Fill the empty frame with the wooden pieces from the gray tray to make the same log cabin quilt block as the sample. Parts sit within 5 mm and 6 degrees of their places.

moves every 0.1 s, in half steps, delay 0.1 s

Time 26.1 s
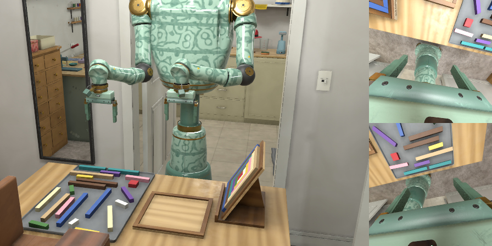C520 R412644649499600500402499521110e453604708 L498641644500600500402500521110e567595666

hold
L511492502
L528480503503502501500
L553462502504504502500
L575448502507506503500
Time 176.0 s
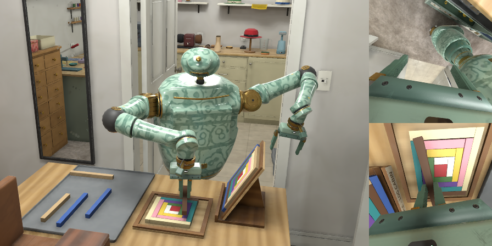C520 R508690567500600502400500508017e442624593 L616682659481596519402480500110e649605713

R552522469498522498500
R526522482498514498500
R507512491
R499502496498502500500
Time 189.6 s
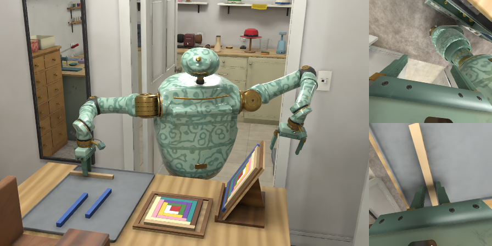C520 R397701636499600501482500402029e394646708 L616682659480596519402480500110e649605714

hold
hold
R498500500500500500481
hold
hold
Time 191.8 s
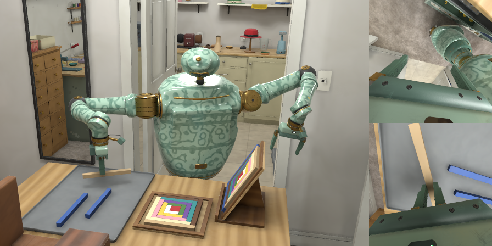C520 R421689611499600501535501406017e382637671 L616682659481596519402480500110e649605714

R562500435498462498500
R562500435498462498500
R562498437498462498500
R562498437500462498500
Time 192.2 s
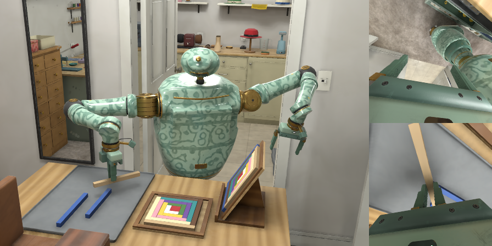C520 R434689598499600501559501419017e384634650 L616682659481596519402480500110e649605714

R562500437500462500500
R562500435498464500500
R562498435498462498500
R560498435498462498500e548484421
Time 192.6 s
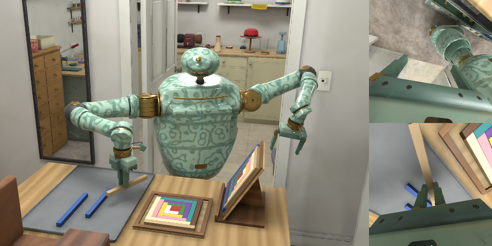C520 R447690584499600501579501438017e392631630 L616682659481596519402480500110e649605713

R562498435500462498500
R562498435498464498500
R562504437498464498500
R560508435498462498500
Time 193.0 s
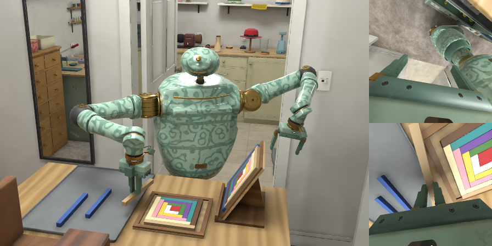C520 R460690571499600501592501461017e404629615 L616682659480596519402480500110e649605713

R551514445500466498500
R537522461498476498500
R519522477498486498500
R505512489
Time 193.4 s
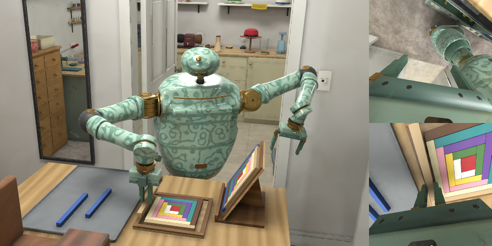C520 R469694562500600501598500480017e413631607 L616682659480596519402480500110e649605713

hold
hold
hold
R498506500498500500500
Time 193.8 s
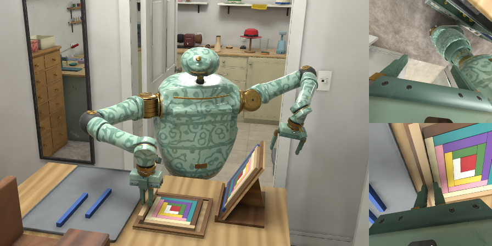C520 R469694562500600500598500480017e413632607 L616682659480596519402480500110e649605713

R498512500
R500514502498500502500
R500514502
R502510502
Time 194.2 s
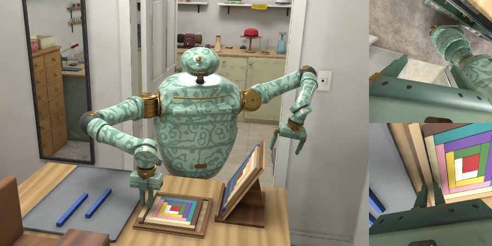C520 R469697562499600499598501480017e413633607 L616682659480596519402480500110e649605713

R502506500
hold
R500502500
R500504500
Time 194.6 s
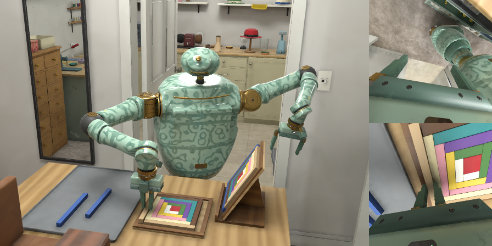C520 R469698562499600499598501480017e413634606 L616682659480596519402480500110e649605713

R498506500
R498504500
hold
hold
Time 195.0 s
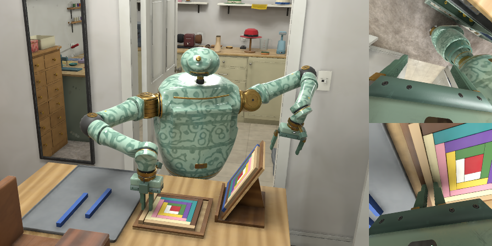C520 R469699562499600499598501480017e413634606 L616682659480596519402480500110e649605713

R500500502500500500512
hold
hold
hold
R496490501
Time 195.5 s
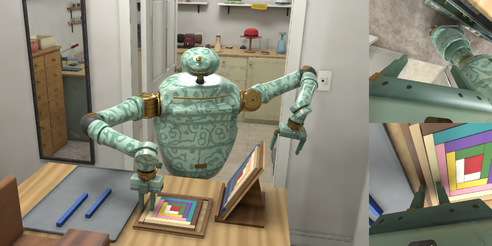C520 R469699562499600499598501480029e413634607 L616682659480596519402480500110e649605713

R490470503
R467462509
R431466515500502500500
R402480521
